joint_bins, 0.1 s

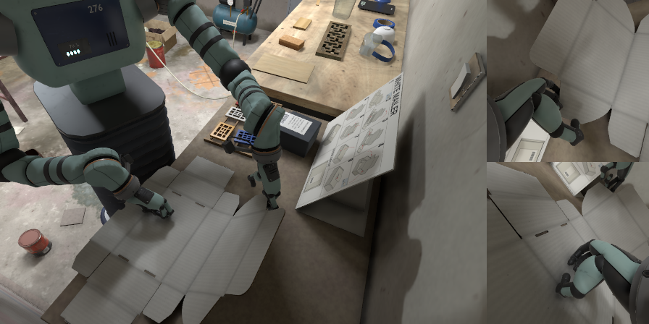R joints 12 15 -32 109 38 -84 32, 400 -63 -4, 1 1 -100, 85 53 1, 9, tips 12 23 86, 15 54 87, 5 37 61. L joints 53 22 -26 72 67 -105 60, 579 131 110, -27 -4 -96, -96 11 26, 30, tips 13 -10 91, 13 -68 91, 5 -37 63. Torso joints 326. Base. Camera 819 -175 665, -47 47 -75, 66 75 6

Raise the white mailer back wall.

128 128 128 128 128 128 128 53 128 128 128 128 128 128 128 128 128 127 129 131 134 139 119 129 112 128 132 132 128 126 132 128 128 128 128 128 128 128
